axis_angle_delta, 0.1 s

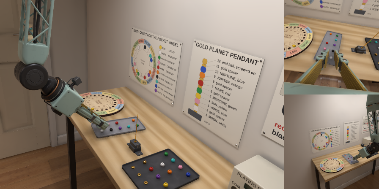R 692 201 53, 71 0 -71, 0 -100 0, 23. Base. Camera 346 -567 564, 52 75 -41, 84 -54 8

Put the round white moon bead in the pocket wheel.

position: 0.0 0.0 -0.2; rotation: -0.55 0.50 -0.66 0.2
base: 0.0 0.0 0.0
